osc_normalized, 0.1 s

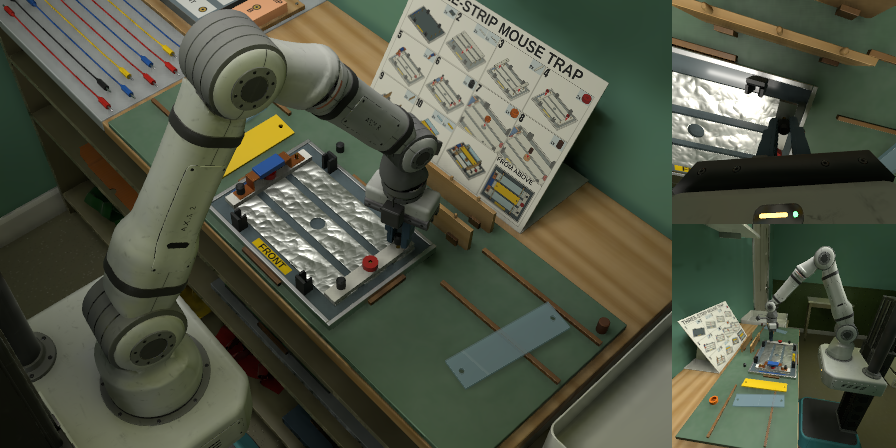R 507 -50 68, 0 0 -100, 37 -93 0, 15. Base. Camera -121 -663 1181, 39 49 -78, 77 -63 -1

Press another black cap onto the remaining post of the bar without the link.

[-0.002, -0.002, -0.014, 0.000, 0.000, 0.000, 0.87, 0.000, 0.000, 0.000]
